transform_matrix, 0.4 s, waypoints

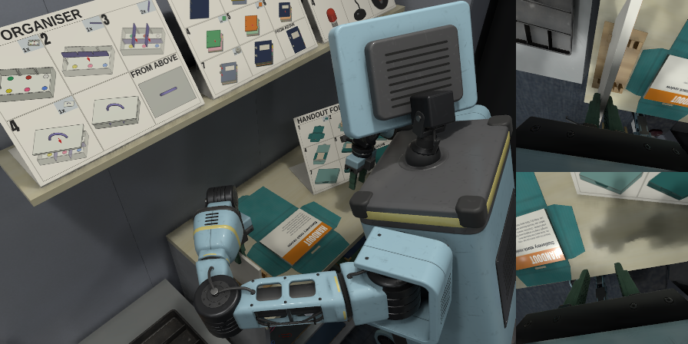R 309 -281 136, 1 6 -100, -21 -98 -6, 45. L 471 188 141, -18 4 -98, -22 -98 0, 9. Base. Camera -24 754 1063, 45 -63 -63, -84 -54 -6
right matrix: 0.977 -0.211 0.012 0.309 -0.212 -0.975 0.061 -0.281 -0.001 -0.062 -0.998 0.136; gripper: 0.045
left matrix: 0.960 -0.217 -0.177 0.471 -0.215 -0.976 0.035 0.188 -0.181 0.004 -0.984 0.141; gripper: 0.009
base: 0.000 0.000 0.000

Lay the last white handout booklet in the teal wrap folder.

right matrix: 0.977 -0.211 0.012 0.309 -0.212 -0.975 0.061 -0.281 -0.001 -0.062 -0.998 0.135
left matrix: 0.965 -0.201 -0.166 0.472 -0.199 -0.980 0.028 0.185 -0.168 0.006 -0.986 0.207; gripper: 0.001
